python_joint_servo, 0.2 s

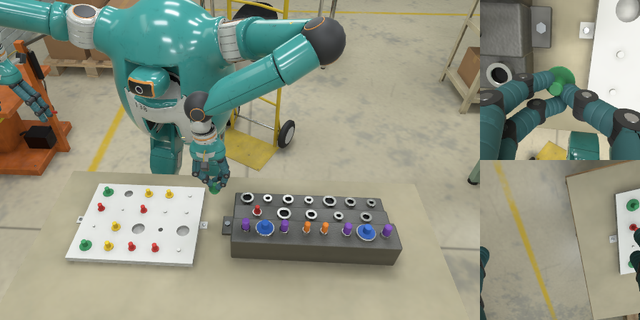R joints 95 93 -61 127 113 -95 -32, 340 -285 277, 0 0 -100, 0 100 0, 126, tips 0 -75 146, 12 74 147, -12 74 147. L joints 117 75 -114 136 -92 65 0, 336 234 124, 5 10 -99, 17 -98 -9, 0, tips 0 9 144, 12 -13 147, -12 -1 143. Torso joints 471. Base. Camera 960 456 830, -71 -17 -69, -23 97 0
right.servo_j([1.659, 1.631, -1.064, 2.223, 1.966, -1.654, -0.552])
right.gripper.move(0.126)
right.move_thumb(0.000, -0.075, 0.146)
right.move_index(0.012, 0.074, 0.147)
right.move_middle(-0.012, 0.074, 0.147)
left.servo_j([2.047, 1.314, -1.991, 2.378, -1.610, 1.141, 0.007])
left.gripper.move(0.000)
left.move_thumb(0.000, 0.009, 0.144)
left.move_index(0.012, -0.013, 0.147)
left.move_middle(-0.012, -0.001, 0.143)
torso.move(0.471)
base.move(0.000, 0.000, 0.000)

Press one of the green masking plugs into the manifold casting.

right.servo_j([1.658, 1.629, -1.065, 2.222, 1.965, -1.655, -0.552])
left.servo_j([2.052, 1.496, -2.030, 2.382, -1.614, 1.171, -0.170])
left.move_thumb(0.000, -0.004, 0.139)
left.move_index(0.012, 0.003, 0.141)
left.move_middle(-0.012, 0.002, 0.142)
